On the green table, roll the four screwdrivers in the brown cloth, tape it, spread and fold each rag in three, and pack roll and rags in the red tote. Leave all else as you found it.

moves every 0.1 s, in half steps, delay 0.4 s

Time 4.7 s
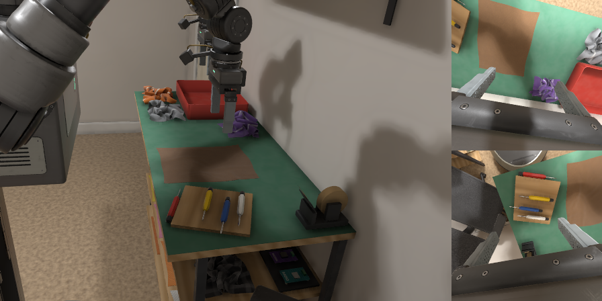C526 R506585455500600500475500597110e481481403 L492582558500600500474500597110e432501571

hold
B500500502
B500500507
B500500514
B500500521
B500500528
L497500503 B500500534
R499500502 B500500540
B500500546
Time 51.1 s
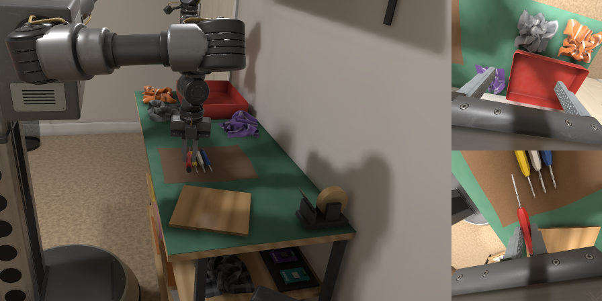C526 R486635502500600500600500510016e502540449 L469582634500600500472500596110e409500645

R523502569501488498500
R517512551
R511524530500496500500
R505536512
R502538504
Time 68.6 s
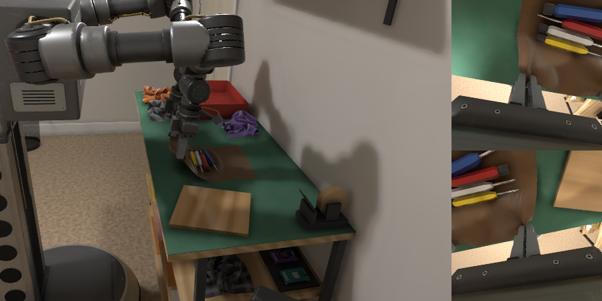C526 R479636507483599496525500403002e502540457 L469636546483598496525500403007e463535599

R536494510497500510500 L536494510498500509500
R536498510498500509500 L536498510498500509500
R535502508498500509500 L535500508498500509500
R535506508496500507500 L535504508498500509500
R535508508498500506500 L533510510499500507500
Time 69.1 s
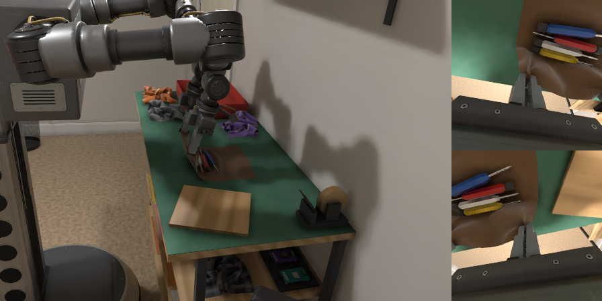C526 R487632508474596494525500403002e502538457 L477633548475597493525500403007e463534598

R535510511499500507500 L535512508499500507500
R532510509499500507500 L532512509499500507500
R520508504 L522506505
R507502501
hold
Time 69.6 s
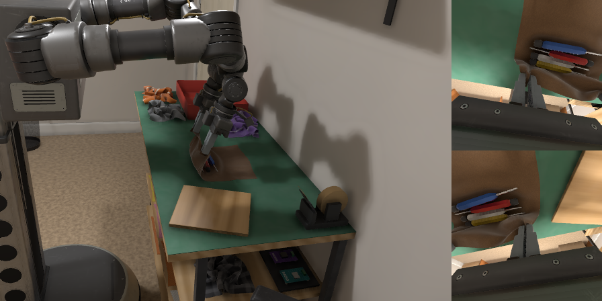C526 R496633511467594491525500403002e501539464 L486633550467594491525500403007e465536592

hold
hold
hold
hold
hold
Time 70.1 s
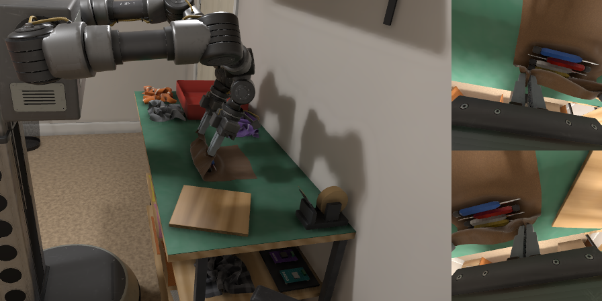C526 R501635512464593491525500403002e501541468 L491634552464593491525500403007e466539586

hold
R503502500494514498500 L502504501504486501500
R507506501490528497500 L505506504510472501500
R509506502488532495500 L507506504512468502500
R507506501488534495500 L509504505513468503500
R508504499488534495500 L507504504514466502500
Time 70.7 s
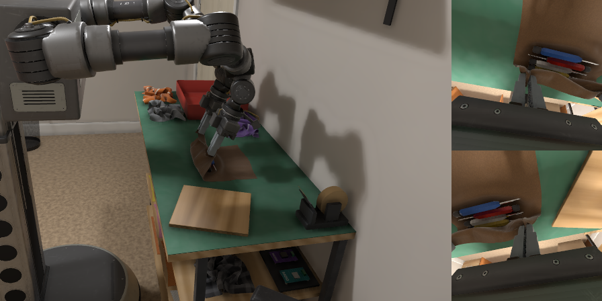C526 R501635512464593491525500403002e501541468 L491635552464593491525500403007e466539586

R508504499488532495500 L507506504513466500500
R507506501488532495500e499502504 L507506504513468500500
R507506501488534495500 L508506506513468500500
R508504499488534495500e498494506 L507504504512468502500
R510506498487532494500 L506504505513466503500
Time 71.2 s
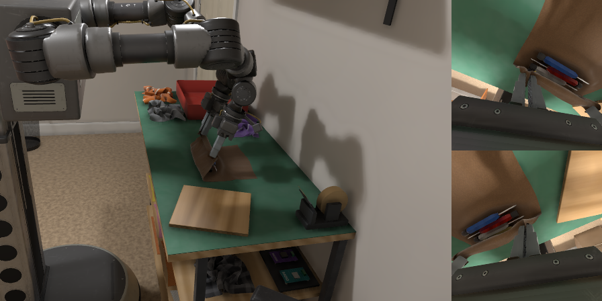C526 R503636512465593492497490401002e501544468 L492636553465593491551511415007e466542587

R510506498487532494500 L508508506514466502500
R510508498488534495500 L506510508514468502500
R511510496487534497500 L508508509513468500500
R511512493485534496500 L506510508513466500500
R511510493487534494500e499502502 L507510511514466502500
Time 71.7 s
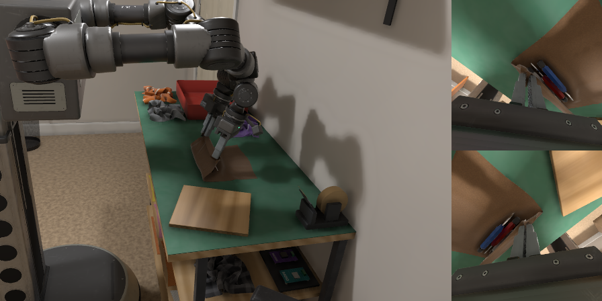C526 R505637513467594492467480408002e501544469 L495637553467594491574520436007e467545587

R512510492487534494500e500496503 L508510512514466502500e501504496
R512510492487534494500e499500504 L508510512514466502500e501498493
R512510492485534496500 L507510514514466502500e502500494
R513514490485534496500 L507514514516466503500e502512488
R513514490484534494500 L508514515516466503500
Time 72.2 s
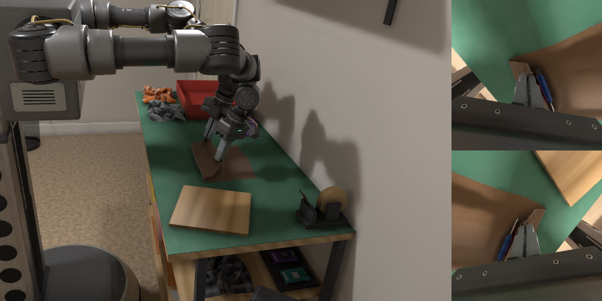C526 R507640514468594493439474425002e501547470 L497640554469595491589526463004e467549586

R515520489485534493500 L510520516516466500500
R519520490486534491500 L513522519517466499500
R519528490486534491500 L512528520516466500500
R517528489485530493500 L510526519516470500500
R513518488488520495500 L507518516511480499500
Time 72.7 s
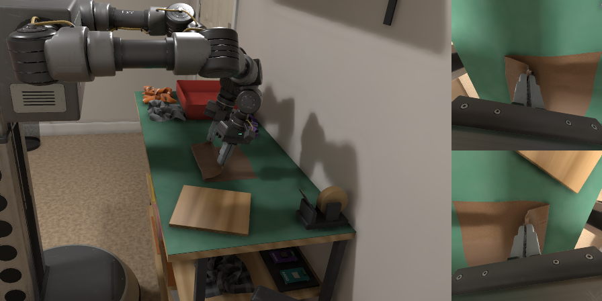C526 R510643514469595494419471449002e501550471 L499643554470595490595530495003e467552584

hold
hold
hold
hold
R505506488 L499504510
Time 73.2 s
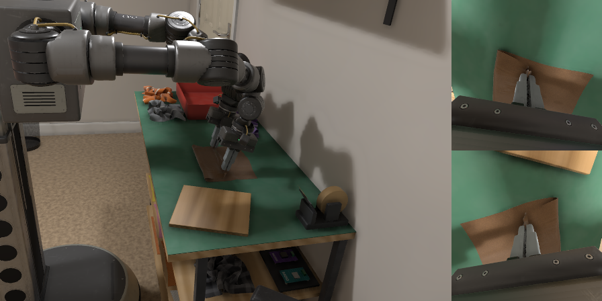C526 R513649515472596495407472475002e501555472 L503648555474596491593528523003e467557583

R505508494 L502508507
R504508498 L503510505
R503508500 L502508504
R501506498 L500506503
hold
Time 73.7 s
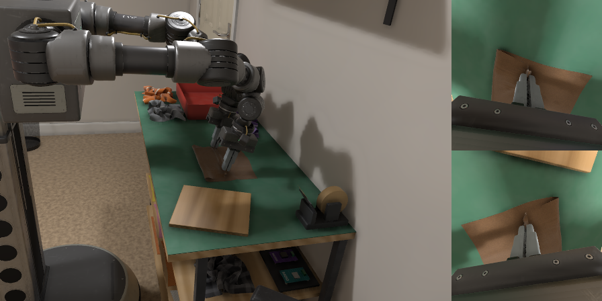C526 R513649515473596495407472476002e501555473 L503649555474596491593527524003e467558582

hold
hold
R504500498500498500510 L502500504502502501507
R507502498500498500516 L505502504502502501515
R507502498 L505502504
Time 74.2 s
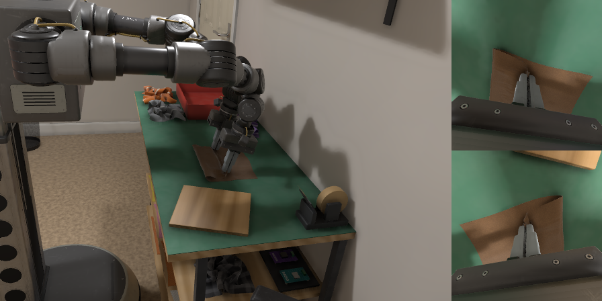C526 R514650516473596493407472476002e500557475 L504650555474596492593527524003e468559579

R504500501 L504500501
L503500500
R500500500
hold
hold
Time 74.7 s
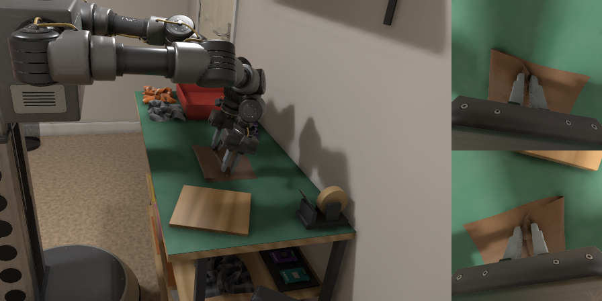C526 R515651516473596493407472476018e500557476 L504651556473596493593528524011e468560577

R503482500500500497506 L503482503501500496506
R506464500502500494519 L505464507501500493520
R503456503502500491500e507454477 L499456510502500491500e499452544
R496460502503500490520e505450475 L491460511502500491519e495450553
R486462504502500488500 L485460511502500488500e491450563
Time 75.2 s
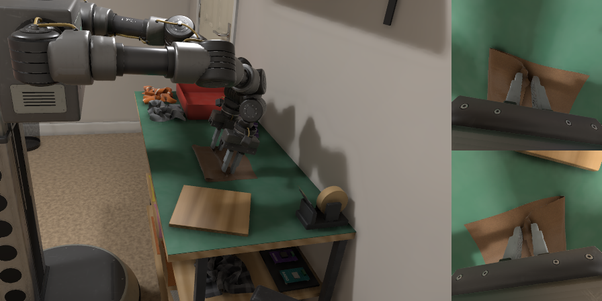C526 R515651516473596493407472476018e499557477 L505651555473596493593528524018e468560576

R482464503502502488521 L480464512503500487521
R479464506505500488500 L477464512503500487500
R479462503505500488521 L477464512502500488521
R478464505503500487500 L478464513502500488500
R481466504502500488500 L480468512503500490500
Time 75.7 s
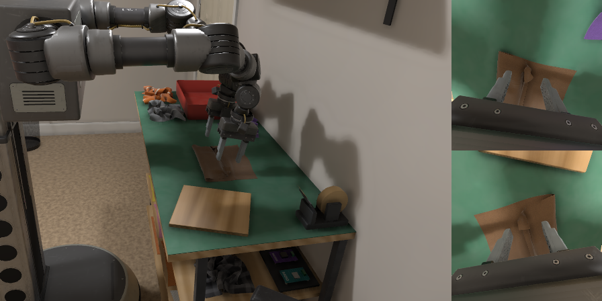C526 R514640516482598495405481475062e501547471 L503640558482598495595518524062e467549589

R487480502501500493500 L485478508
L495492503501500498500
R501500498
hold
R497502503 L503504497497500500483
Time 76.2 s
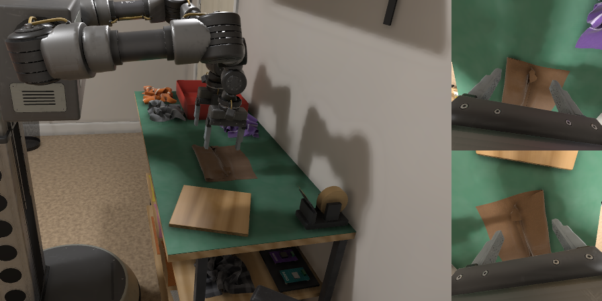C526 R509631518493600498403493475090e501539464 L498631561493600498597507525090e463540603

R486510520501500498500 L516514493487500494500
R477520536501500496497 L534526487477498491466
R474524546501500496500 L544534488471498488500
R473526548502500494500 L547536485469498487460
R474526543502500494497 L545534483470500485460
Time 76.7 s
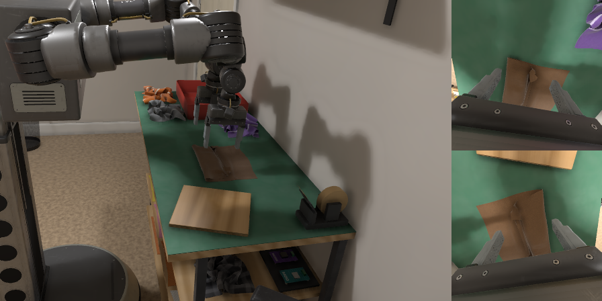C526 R509631518493600498403493475090e501539464 L498631561493600498597507525090e462540604

R475526539502500494500 L543532484470500485460
R480530530e493516533 L541530485476498488460
R489534519500500497500 L536532488481498492469
R495536509 L530534489
R499538502 L523534491497500497495
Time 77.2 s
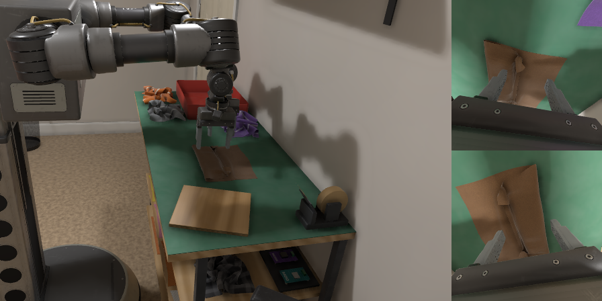C526 R502638529498600500403498475085e500544473 L510640557505596471597502524063e460551612

R501532498 L516526493
R500528497 L510522495
R499522502 L504516498
R499518502 L500514500
R500510500
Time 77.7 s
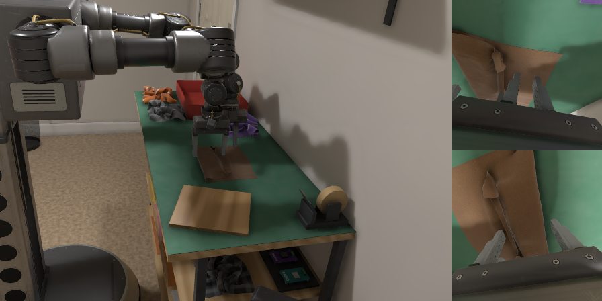C526 R499647533500600500403500475085e499550479 L518649554510592461597500525024e460561611

hold
R500500500
L500502500
R500500500500500500495
hold
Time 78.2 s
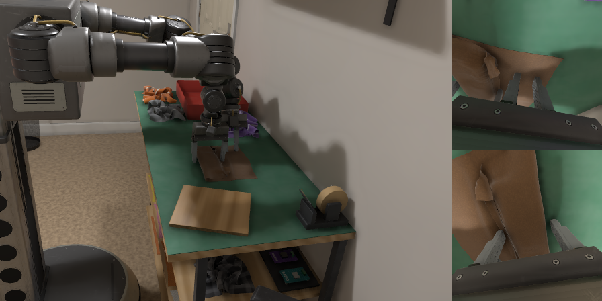C526 R499652533500600500403500475085e499554479 L519652554510591461597500525024e461564609

hold
R500500500500500500496
hold
R500500500500500500495
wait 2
R498500499500500500495
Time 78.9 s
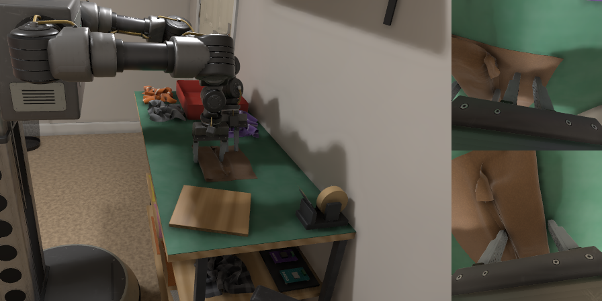C526 R499652533500600500403500475076e499554479 L519652554510591461597500525024e461564609

R496500499
R496500499500500500495
R496500499
R494500498500500500495
R494500498
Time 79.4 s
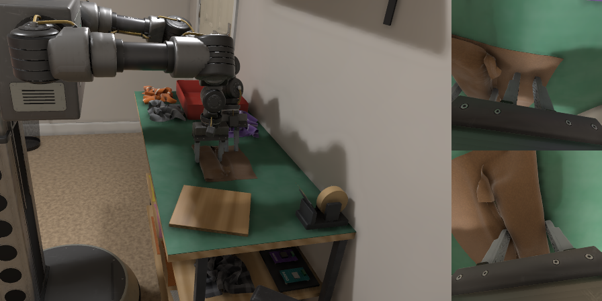C526 R499652533500600500403500475066e499554479 L519652554510591461597500525024e461564609

R496500499500500500497
hold
hold
hold
hold
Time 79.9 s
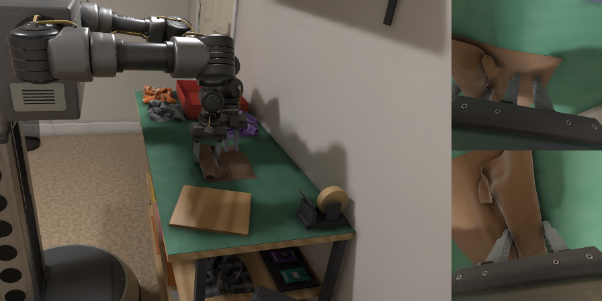C526 R498652533500600500403500475056e499554479 L519652554510591461597500525024e461564609

hold
R496500499500500500495
R494500498
R494500498
R496500499502500501495
R496500499
R496502499500500500496
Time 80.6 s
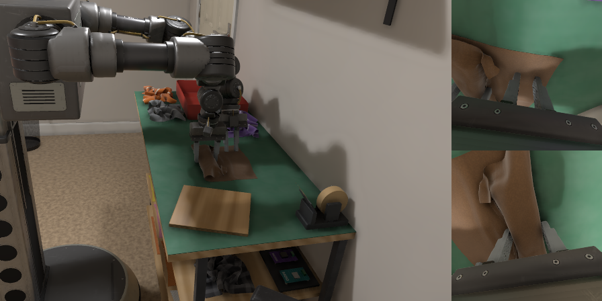C526 R497652532500600500403500475050e499554479 L519652554510591461597500525024e461564609

hold
R498500499
R500500500500500500495
hold
R500500500
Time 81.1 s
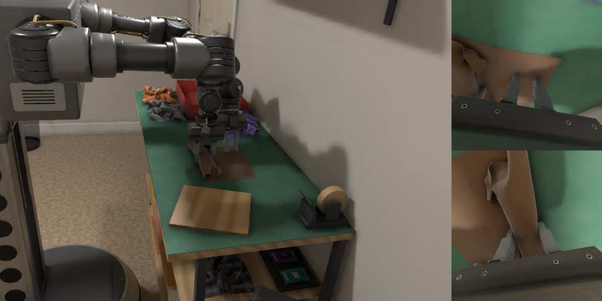C526 R496652532500600501403500475040e499554478 L519652554510592461597500525024e461564609

hold
hold
hold
hold
hold
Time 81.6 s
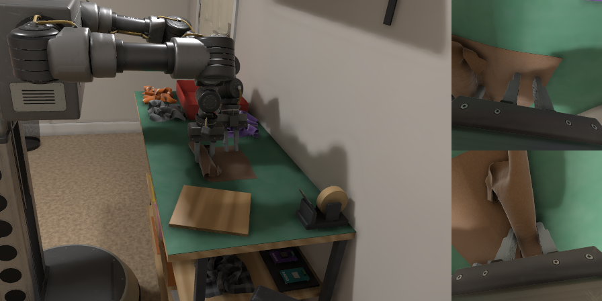C526 R496652532500600500403500475036e499554478 L519652554510591461597500525024e461564609

R500500500500500500496
hold
hold
R500500500499500502496
hold
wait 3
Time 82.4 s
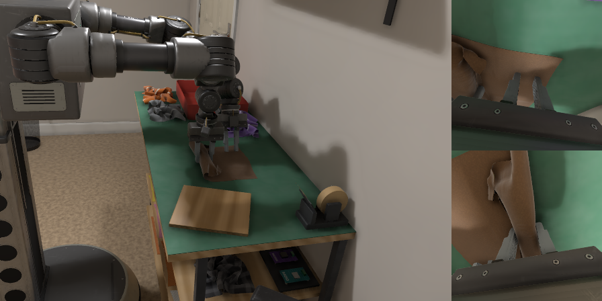C526 R496652532500600501403500475034e499554478 L519652554510591461597500525024e461564609

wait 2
L497488503500500500503
L494476508500500500505
L489466509
L485466508498500499506
R497496497498500506500 L478468508498500496500
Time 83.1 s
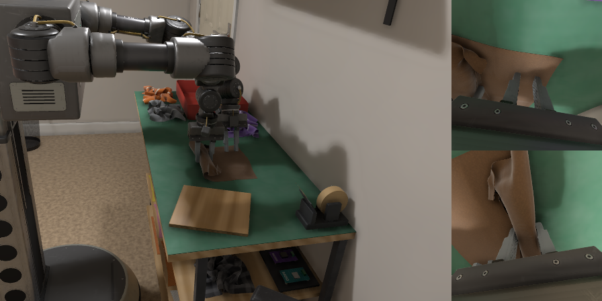C526 R496652532500600500403500475033e499554478 L519652554510592461597500525024e461564609

R494490498497500513500 L468470507499500492506
R494486500496500517500 L461468506499500486500e471480559
R493486499496500520500 L456468505497502485506
R490488497495500525500 L452468504497502485500
R488488498494500526500 L452472504497500485504
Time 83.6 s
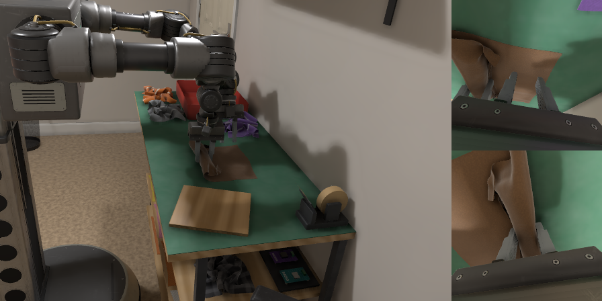C526 R495651532497600499403497475033e499554478 L515643556512591460597498525041e458559616

R488488498492500528500 L454480498500500482500
R487488497492500528500e490498528 L457490495504502477504
R487490497492500528500e486494535 L458500488506502471500
R488490495492498528500e482492543 L459508484507500467503
R488490495494500529500 L460512479507500464500
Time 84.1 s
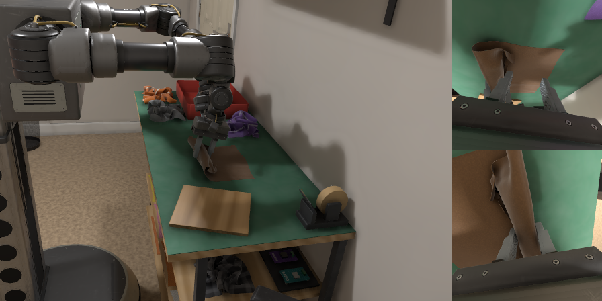C526 R493648531476597494406475476033e498554481 L503636557526588459595484525051e449556631

R487492497494500529500 L463512482508500465500
R487494497492500528500e472512555 L476508488505500478500
R486494498492500528500e467508558
R487492497492500528496
R488494498496500523496 L500500500
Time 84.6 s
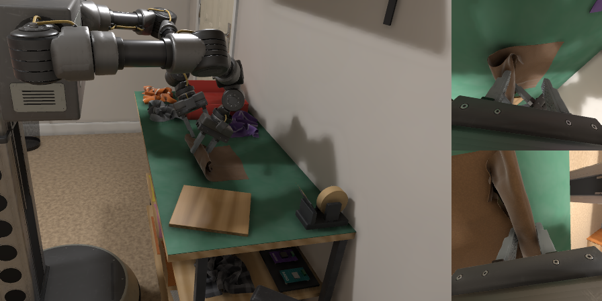C526 R490645530452587488416450478033e494554490 L492637554550579464587456522058e444561637

R493498499497500513500
R497498497499500504496
hold
R500500500500500500496
hold
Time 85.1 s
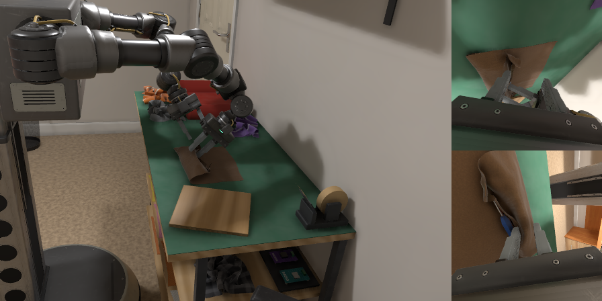C526 R487644530433573483430431482025e487558503 L490637553555576465584450522058e443565638

R500500500500500500496
hold
R500500500500500500496
hold
R500500500500500500497
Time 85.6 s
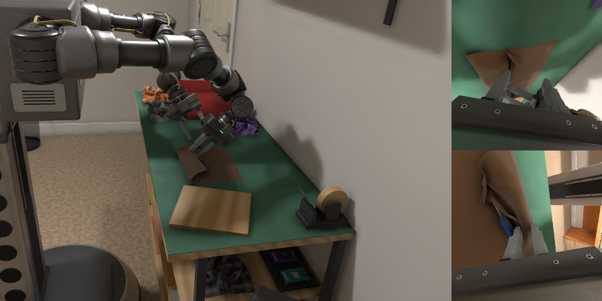C526 R486644530433572483430431482014e486558505 L490637553554576465584450522058e443565638

hold
R500500500500500500497
hold
hold
R498500499500500500506
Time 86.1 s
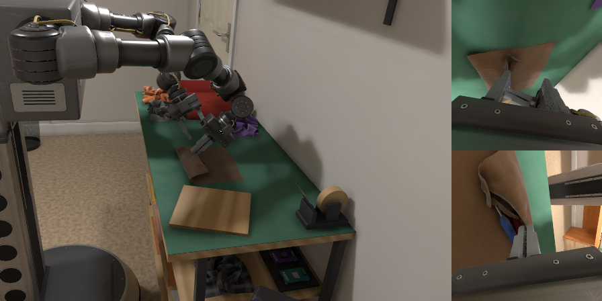C526 R487644530433572483430431482003e486558505 L490637553554576465584450522058e443565638

hold
hold
hold
R500498500500500500490
hold
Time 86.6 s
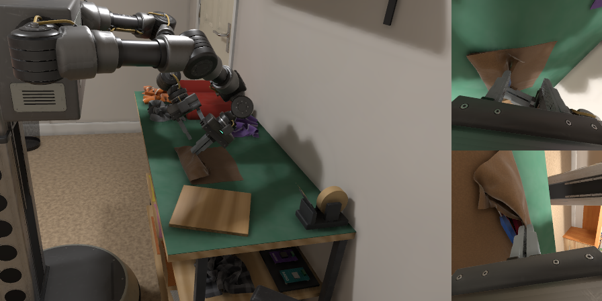C526 R486644530433572483430431482002e486558505 L490637553554576465584450522058e443565638

Re505490491
hold
R503502503501500498500
R507506504503502497500
R510508503502502494500
R513508500501500493518
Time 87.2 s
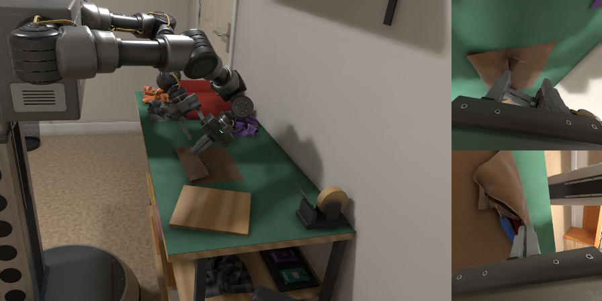C526 R486644530433572483430430482002e486557504 L490637553554576465584450522058e443565638

R508506499
hold
hold
R500498500500500500510 L500500500502500501497
R503496500500500497500 L500500497507498511500
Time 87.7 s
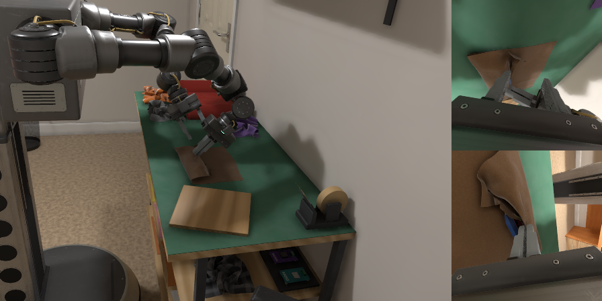C526 R489645530435574484428433481002e487558503 L490637553554576465584450522058e443565638

R510490501502500491505 L501498496510496522496
R523480498506500481500 L502496494514494527500
R534472494507500470500e535442443 L502496494518494528497
R532470487508500465500 L501496496518494528500
R524474481510500464503 L500494497515494529497
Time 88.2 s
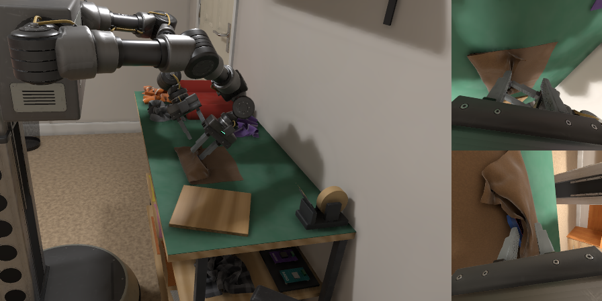C526 R489645531436575484427434481030e487557503 L490637553552579467585452521055e445563636

R515482473510500464500 L500494497515494529500
R509486471509500461500 L501494496516494527497
R507488470509500461500 L500496494516494527500
R507486467510500464500 L500494494515494529497
R507486467508500465500 L500494497515494529500e521476434
